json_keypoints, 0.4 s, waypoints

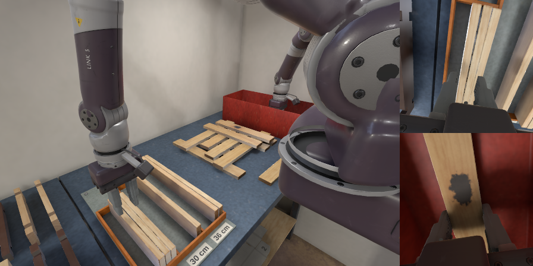R 438 -507 36, 1 0 -100, -1 -100 0, 46. L 401 326 107, 1 0 -100, 0 -100 0, 28. Base. Camera 31 448 456, 64 -63 -44, -71 -71 -2
{"right": {"points": [437.5, -506.9, 156.1, 438.6, -474.0, 36.0, 437.9, -540.5, 36.2]}, "left": {"points": [399.6, 326.4, 226.8, 401.1, 301.9, 106.8, 400.8, 350.2, 106.7]}, "base": [0.0, 0.0, 0.000]}

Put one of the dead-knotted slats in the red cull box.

{"right": {"points": [437.4, -507.3, 155.9, 438.7, -462.8, 35.8, 437.7, -552.6, 36.1]}, "left": {"points": [399.6, 326.3, 226.8, 401.1, 301.7, 106.9, 400.9, 350.0, 106.8]}}
